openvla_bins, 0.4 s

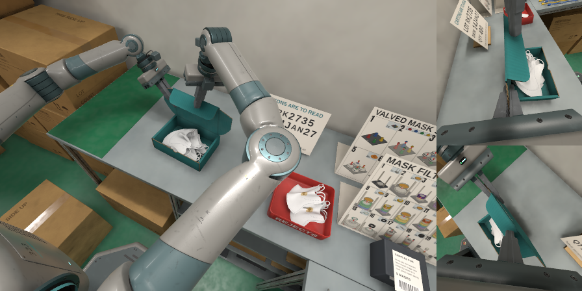R -78 -154 763, -28 45 85, 93 -9 35, 0. L -178 -179 875, 49 69 53, -43 72 -55, 3. Base. Camera 750, 7 -60 -80

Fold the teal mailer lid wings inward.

130 128 136 142 118 105 0 128 128 128 128 128 128 0 128 128 128
